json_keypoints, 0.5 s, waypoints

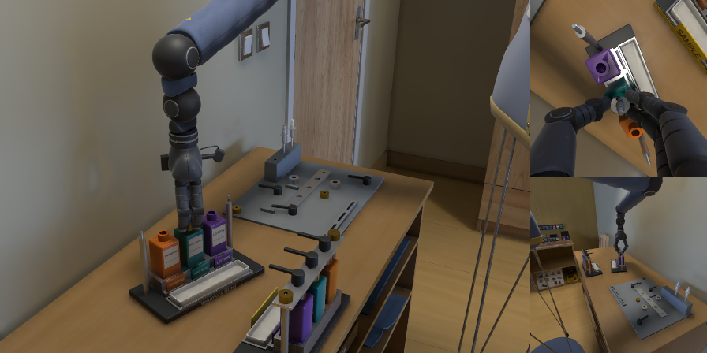R 810 -131 159, 0 0 -100, -19 98 0, 21, tips 0 -23 176, 15 19 178, -15 22 178. Base. Camera 705 1090 841, -5 -90 -43, -100 5 1
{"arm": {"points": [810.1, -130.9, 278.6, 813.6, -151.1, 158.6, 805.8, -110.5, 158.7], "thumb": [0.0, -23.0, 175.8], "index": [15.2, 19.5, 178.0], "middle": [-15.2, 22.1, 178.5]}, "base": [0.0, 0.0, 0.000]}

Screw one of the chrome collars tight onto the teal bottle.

{"arm": {"points": [807.5, -131.6, 278.1, 805.6, -143.2, 158.0, 807.6, -118.6, 158.1], "thumb": [0.0, -16.9, 173.6], "index": [15.2, 13.3, 175.4], "middle": [-15.2, 10.7, 174.2]}}
